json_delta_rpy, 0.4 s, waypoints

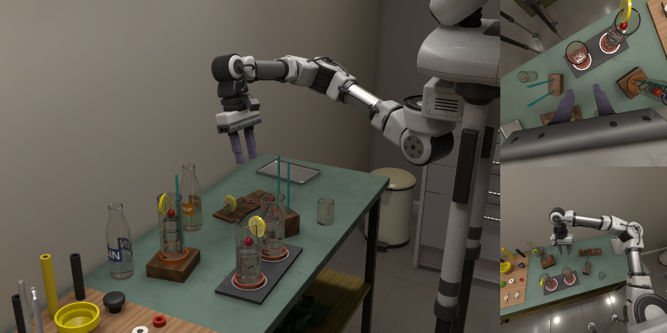R 629 250 1113, -25 7 -97, 26 97 1, 36. Base. Camera -78 1536 1701, 44 -81 -39, -88 -47 -1

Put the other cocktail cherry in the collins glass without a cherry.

{"arm": {"position": {"x": 92.3, "y": -129.0, "z": -58.2}, "rotation": {"roll": -0.1, "pitch": -0.6, "yaw": -0.5}}, "base": {"forward": 0.0, "left": 0.1, "turn_left": 0.0}}
